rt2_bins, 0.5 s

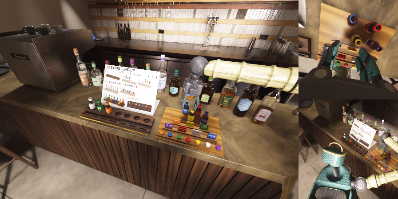R 629 -403 156, 0 1 -100, -56 -83 0, 56. Base. Head -16 36. Camera 134 -25 615, 78 -22 -59, -27 -96 0

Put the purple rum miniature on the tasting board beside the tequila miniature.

0 101 57 120 128 127 126 127 128 128 128 128 128
